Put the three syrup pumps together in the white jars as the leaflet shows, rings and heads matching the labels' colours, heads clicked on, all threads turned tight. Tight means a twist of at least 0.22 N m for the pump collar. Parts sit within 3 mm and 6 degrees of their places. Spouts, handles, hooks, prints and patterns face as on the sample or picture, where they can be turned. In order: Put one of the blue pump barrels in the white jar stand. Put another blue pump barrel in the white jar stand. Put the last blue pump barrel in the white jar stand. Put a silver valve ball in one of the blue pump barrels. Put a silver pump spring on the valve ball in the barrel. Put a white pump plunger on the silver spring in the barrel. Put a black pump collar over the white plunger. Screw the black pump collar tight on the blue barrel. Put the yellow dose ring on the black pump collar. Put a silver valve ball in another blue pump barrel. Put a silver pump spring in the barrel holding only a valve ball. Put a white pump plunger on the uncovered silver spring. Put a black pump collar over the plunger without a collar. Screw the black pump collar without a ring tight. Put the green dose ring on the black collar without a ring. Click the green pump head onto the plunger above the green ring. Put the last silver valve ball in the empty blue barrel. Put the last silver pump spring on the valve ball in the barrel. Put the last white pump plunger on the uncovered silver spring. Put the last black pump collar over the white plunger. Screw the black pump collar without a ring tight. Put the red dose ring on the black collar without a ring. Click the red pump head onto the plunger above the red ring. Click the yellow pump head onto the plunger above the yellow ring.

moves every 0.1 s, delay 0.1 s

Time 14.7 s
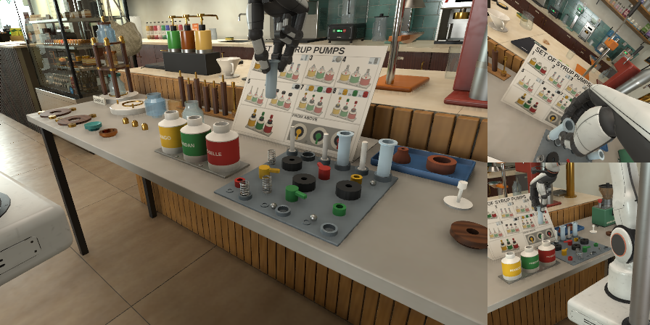C524 R510525447500600501576499565017t522547676i534586678m509585678r486561579l469560572e410433362

R451492516499511501500
R451496516499512501500
R451499517499511501500
R452502517500510501500
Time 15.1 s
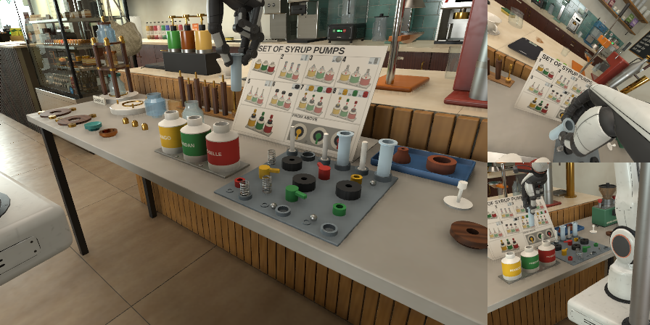C524 R489522453501600500586499550017t522547676i534586678m509585678r486561579l469560572e397429358

R451505516500510501500
R450507516499509501500
R452509516499508501500
R453513516499507501500
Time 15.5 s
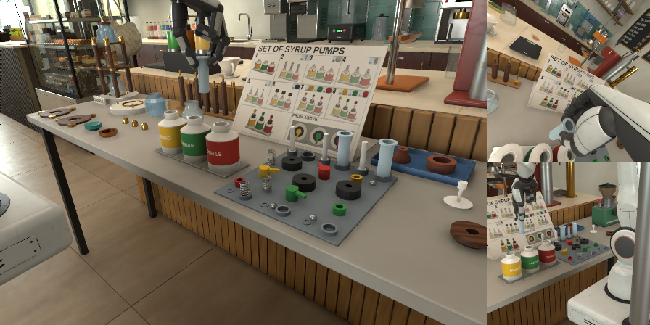C524 R468524460501600500593499537017t522547676i534586678m509585678r486561579l469560572e392429355

R455516515500505501500
R458518514500502502500
R465518511499501502500
R478515507
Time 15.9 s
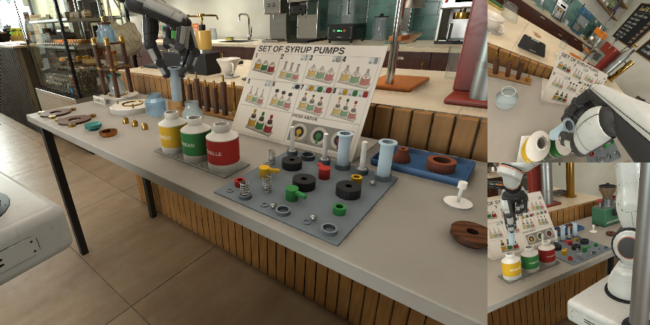C524 R451529465501600500595498530017t522547676i534586678m509585678r486561579l469560572e390429358

R489511503
hold
R500501499t500508498i499495499m500495498
hold
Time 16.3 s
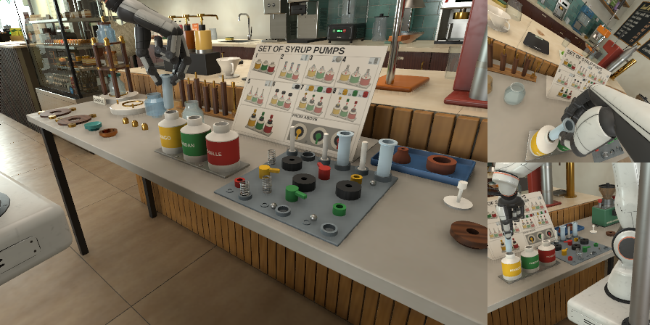C524 R444534467501600499595500530017t522547676i534586678m509585678r486561579l469560572e390429360

hold
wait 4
R500500499
R500501499501500499500
R500502499501500498500
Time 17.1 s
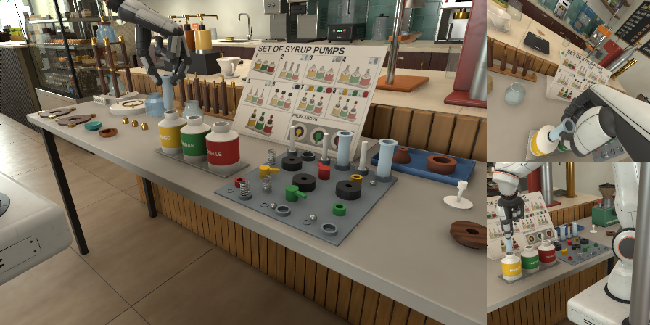C524 R445534467500600499595500530018t521546676i534586678m509585678r486561579l469560572e390429360

R500501498500500498500
R500501498500500498500
hold
R499501499500500499500
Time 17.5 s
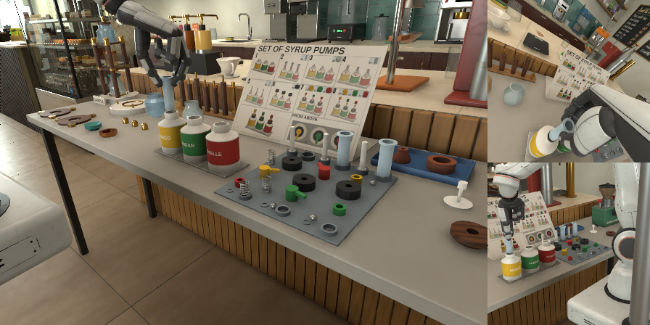C524 R445535467503600500595497530018t521546676i534586678m509585678r486561579l469560572e390429360

R499501499500500498500
R499502499
R500503498500500499500
R500504498
